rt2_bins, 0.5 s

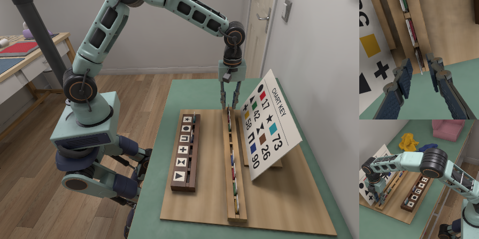R 584 -36 75, 1 -1 -100, -97 26 -1, 28. Camera 333 -673 592, 4 75 -66, 99 -14 -9

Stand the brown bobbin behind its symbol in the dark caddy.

0 128 128 124 128 128 128 203
